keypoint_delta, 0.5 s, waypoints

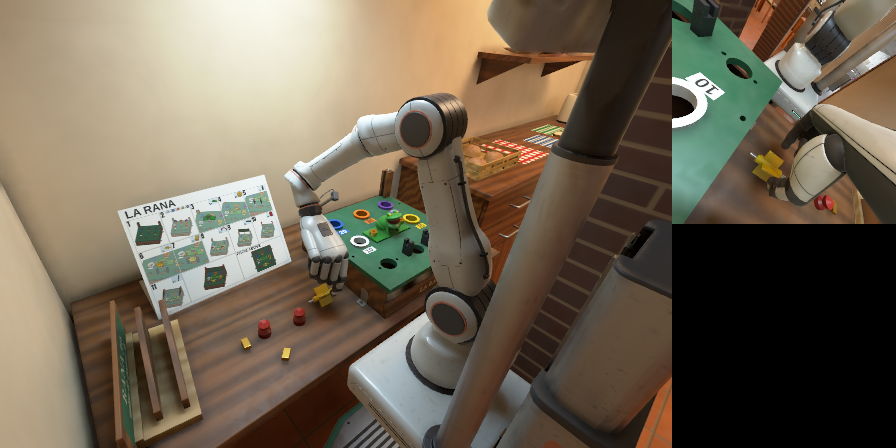R 2 632 721, -10 99 -9, 62 0 -78, 37, tips 21 26 176, 22 107 178, 9 62 105, -14 57 94, -30 55 85. Base. Camera 705, 3 52 85, 100 -5 0

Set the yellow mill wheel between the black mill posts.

R500541500503500496497500503t500501500m500500500r500500499l500501499 B500500500
